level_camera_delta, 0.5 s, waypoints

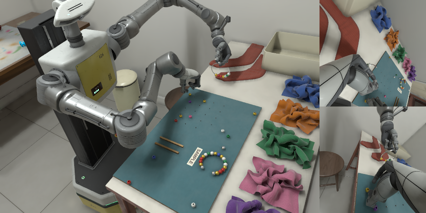R 65 744 970, 1 100 0, 87 -1 50, 10, tips 17 32 122, 18 70 124, 7 47 80, -11 43 71. L 212 647 1043, -44 17 -88, -59 -80 14, 1, tips 17 -39 134, 17 -63 135, 7 -49 68, -11 -47 60. Camera 786, -7 65 76, 99 11 0

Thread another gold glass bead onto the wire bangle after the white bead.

R500531500500500500501t500500500i500499500m500500500r500500500 L500500500500500500499t508485495i503517493m500500500r500500500
